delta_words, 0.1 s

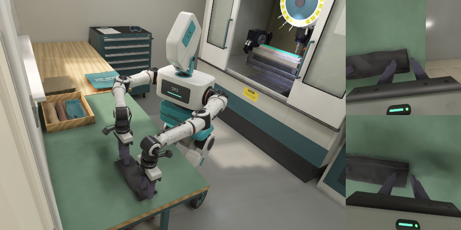R -177 814 901, 4 100 -4, -54 6 84, 53. L -45 813 704, -3 100 4, 55 5 -84, 53. Base. Camera 837, 4 51 86, 100 -8 0

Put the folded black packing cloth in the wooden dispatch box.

R down 6 L down 6 B500500500
